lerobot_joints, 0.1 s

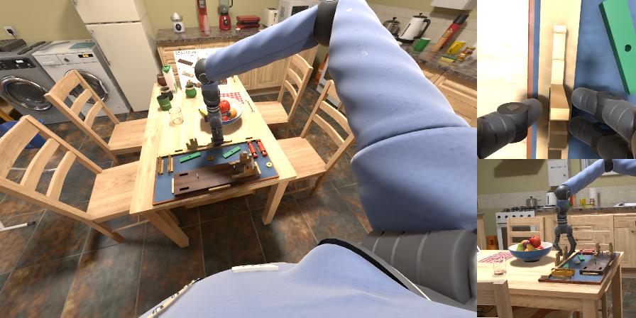R joints 107 21 -120 94 -66 15 -18, 802 -75 73, -3 0 -100, -100 0 3, 26, tips 0 -25 177, 15 24 178, -15 23 178. Torso joints 609. Base. Camera 133 -23 671, 63 -16 -76, -25 -97 0
{"j1.pos": 106.7, "j2.pos": 20.9, "j3.pos": -120.3, "j4.pos": 94.0, "j5.pos": -65.6, "j6.pos": 15.3, "j7.pos": -18.0, "grip.pos": 17, "thumb_x.pos": 0.0, "thumb_y.pos": -24.8, "thumb_z.pos": 176.7, "index_x.pos": 15.2, "index_y.pos": 23.5, "index_z.pos": 178.2, "middle_x.pos": -15.2, "middle_y.pos": 23.4, "middle_z.pos": 178.2, "t1.pos": 608.8, "forward.pos": 0.0, "left.pos": 0.0, "turn_left.pos": 0.0}

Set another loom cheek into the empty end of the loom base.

{"j1.pos": 106.3, "j2.pos": 20.7, "j3.pos": -121.1, "j4.pos": 94.0, "j5.pos": -64.6, "j6.pos": 14.8, "j7.pos": -17.7, "grip.pos": 17, "thumb_x.pos": 0.0, "thumb_y.pos": -24.0, "thumb_z.pos": 176.8, "index_x.pos": 15.2, "index_y.pos": 23.6, "index_z.pos": 178.1, "middle_x.pos": -15.2, "middle_y.pos": 23.9, "middle_z.pos": 178.1, "t1.pos": 608.3, "forward.pos": 0.0, "left.pos": 0.0, "turn_left.pos": 0.0}
